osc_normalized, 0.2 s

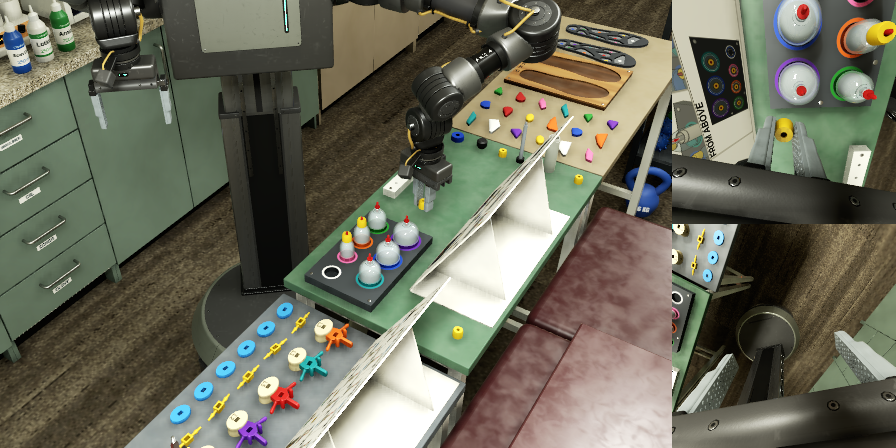R 365 -229 382, 0 0 -100, 0 -100 0, 110. L 368 341 116, 0 0 -100, -83 -56 0, 20. Base. Camera 1623 23 1125, -77 8 -64, 12 99 -2

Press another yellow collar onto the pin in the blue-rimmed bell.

[0.000, 0.000, 0.000, 0.000, 0.000, 0.000, -1.00, 0.177, -0.226, 0.058, 0.003, 0.002, -0.179, 0.82, 0.000, 0.000, 0.000]
